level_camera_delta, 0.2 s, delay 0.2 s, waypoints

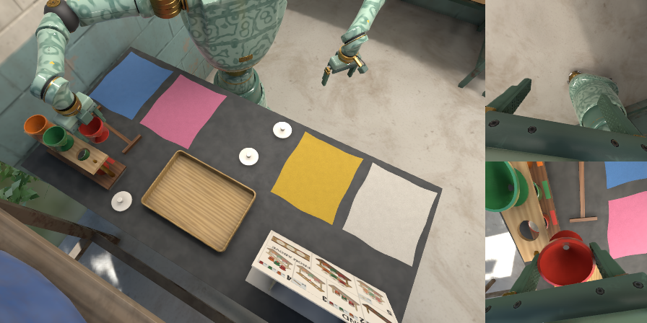R -508 793 456, 2 100 -1, 48 0 88, 76. L 372 949 775, 0 100 0, -93 0 -36, 110. Base. Camera 1035, -2 92 39, 100 2 0

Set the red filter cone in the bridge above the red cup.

R466500487500501501497 L501501500 B500500500
